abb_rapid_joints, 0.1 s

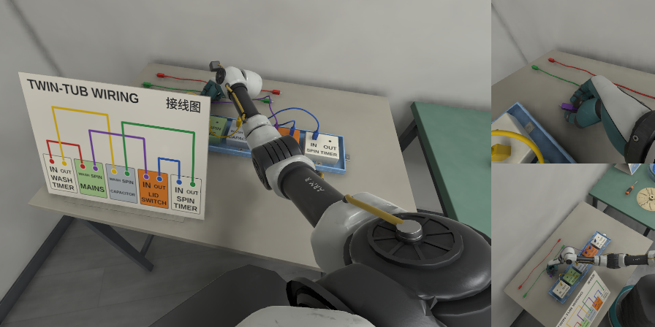R joints 52 17 47 42 -50 20, 733 -319 16, 30 62 -72, 90 -44 0, 12, tips 15 28 124, 15 66 126, 6 43 74, -10 41 66, -22 39 59. Torso joints 315. Base. Camera 84 -48 557, 48 -36 -80, -56 -83 3
MoveAbsJ [52.3,17.4,47.4,41.6,-50.3,20.3], vmax, fine, tool0;
g_MoveTo 11.9;
Set_thumb [15.2,27.8,124.5];
Set_index [15.2,66.1,125.7];
Set_middle [6.2,43.2,74.3];
Set_ring [-10.3,40.5,66.1];
Set_little [-21.6,39.2,59.3];
Set_torso [314.8];
Set_base [0.0,0.0,0.0];

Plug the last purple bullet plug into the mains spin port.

MoveAbsJ [52.5,17.2,46.5,41.6,-49.7,19.8], vmax, fine, tool0;
g_MoveTo 12.2;
Set_thumb [15.2,28.1,123.9];
Set_index [15.4,65.4,124.9];
Set_middle [6.2,43.3,74.6];
Set_ring [-10.3,39.9,66.5];
Set_little [-20.9,39.7,58.7];
